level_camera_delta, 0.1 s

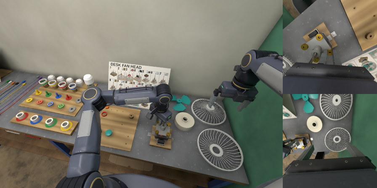R 370 429 347, 0 100 0, 98 0 -20, 110. L 95 603 376, 0 100 0, -65 0 76, 17. Base. Camera 713, 0 71 70, 100 0 0

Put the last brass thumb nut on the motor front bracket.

R500500500500500500500 L501501501500520500483 B500500500
